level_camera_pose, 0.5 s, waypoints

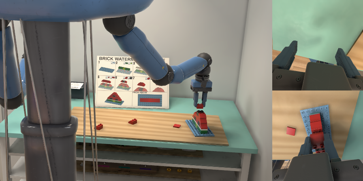R 340 639 1775, 0 100 0, 99 0 12, 30. L -482 654 1750, 0 100 0, 100 0 4, 94. Base. Camera 767, 1 31 95, 100 -4 0
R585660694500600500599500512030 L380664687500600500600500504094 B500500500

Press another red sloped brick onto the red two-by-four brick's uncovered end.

R585664693500600500599500512000
